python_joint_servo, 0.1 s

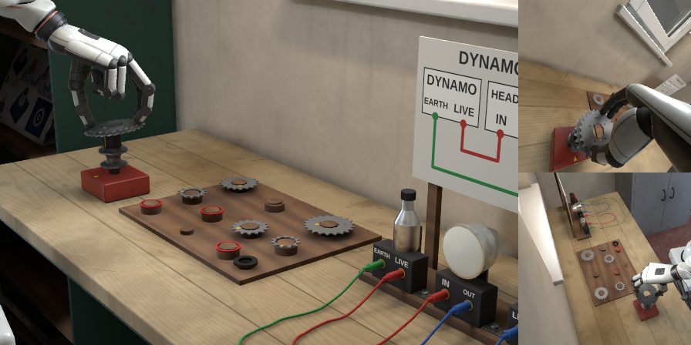R joints -53 -5 111 -70 84 70, 466 275 163, 10 -6 -99, 89 -44 12, 75, tips 21 18 177, 34 112 178, 9 116 178, -14 60 79, -31 60 73. Torso joints 361. Camera 16 -1311 581, 41 86 -31, 90 -43 -1
arm.servo_j([-0.918, -0.084, 1.945, -1.226, 1.467, 1.215])
arm.gripper.move(0.075)
arm.move_thumb(0.021, 0.018, 0.177)
arm.move_index(0.034, 0.112, 0.178)
arm.move_middle(0.009, 0.116, 0.178)
arm.move_ring(-0.014, 0.060, 0.079)
arm.move_little(-0.031, 0.060, 0.073)
torso.move(0.361)

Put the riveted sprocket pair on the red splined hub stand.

arm.servo_j([-0.946, -0.044, 1.917, -1.223, 1.474, 1.240])
arm.gripper.move(0.060)
arm.move_thumb(0.022, 0.033, 0.175)
arm.move_index(0.033, 0.107, 0.177)
arm.move_middle(0.009, 0.108, 0.176)
